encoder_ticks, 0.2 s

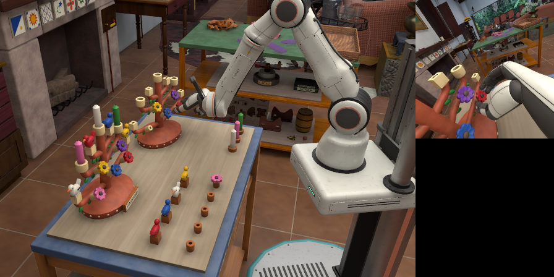R joints 31 32 123 78 -57 58, 528 -466 116, 66 -50 -56, -61 -80 0, 39, tips 22 36 176, 34 97 178, 9 96 178, -14 60 81, -31 59 73. Torso joints 531. Base. Camera 668 1028 879, -14 -84 -52, -99 15 3
2403,2412,3444,2933,1401,2709,39,22,36,176,34,97,178,9,96,178,-14,60,81,-31,59,73,531,0,0,2048

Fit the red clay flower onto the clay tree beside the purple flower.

2402,2407,3449,2935,1401,2708,49,21,32,176,33,102,178,9,102,177,-14,58,90,-31,58,77,531,0,0,2048
